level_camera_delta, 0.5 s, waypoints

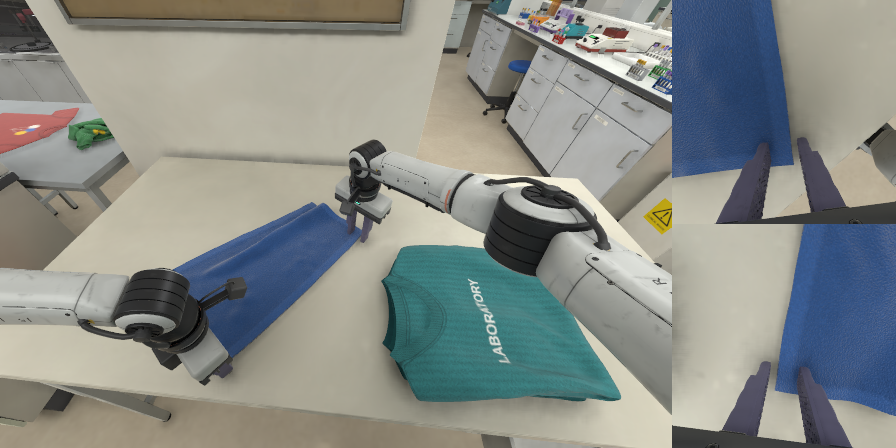R 60 535 485, -1 99 14, -79 -10 60, 33. L -223 536 159, -5 100 5, 74 7 -67, 33. Base. Head 0 46. Camera 1371, 0 72 70, 100 0 0

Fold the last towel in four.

R497503503500500500487 L496501502500500500485 B500500500
